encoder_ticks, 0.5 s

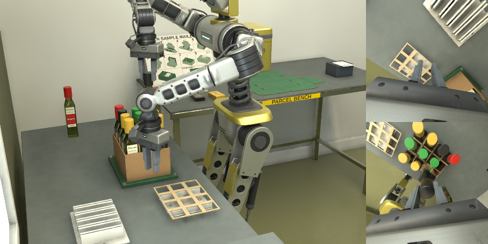R joints 122 7 -105 99 121 -75 34, 351 43 1102, 1 1 -100, 76 -64 0, 33. L joints 103 66 -123 93 -86 68 57, 437 391 922, 0 0 -100, 52 -85 0, 22. Torso joints 463. Base. Camera 714 1587 1522, -28 -89 -35, -95 31 -3
3442,2122,848,3177,3421,1193,2439,33,3218,2797,643,3111,1071,2822,2694,22,463,0,0,2048

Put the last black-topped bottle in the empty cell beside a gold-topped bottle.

3391,2099,783,3205,3359,1278,2470,22,3218,2797,643,3112,1070,2822,2694,22,463,0,0,2048
